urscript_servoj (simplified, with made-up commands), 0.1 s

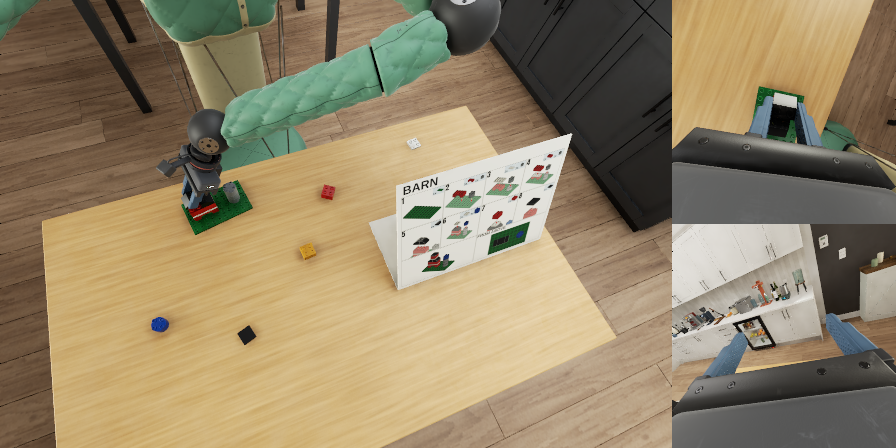R joints 55 57 -9 131 46 -76 -136, 689 -381 677, 99 15 -7, 14 -98 -14, 110. L joints 93 14 -113 116 -112 42 29, 555 -228 94, 6 -49 -87, -99 -13 0, 31. Torso joints 679. Camera 1038 -111 857, -35 21 -91, 39 92 6
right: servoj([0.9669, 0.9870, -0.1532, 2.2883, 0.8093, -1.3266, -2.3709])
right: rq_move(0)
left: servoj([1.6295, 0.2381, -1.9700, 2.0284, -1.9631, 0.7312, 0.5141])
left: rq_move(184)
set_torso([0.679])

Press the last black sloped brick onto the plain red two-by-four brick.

right: servoj([0.9734, 0.9859, -0.1557, 2.2858, 0.8110, -1.3293, -2.3718])
left: servoj([1.6320, 0.2364, -1.9814, 2.0255, -1.9678, 0.7200, 0.5177])
left: rq_move(212)
set_torso([0.677])
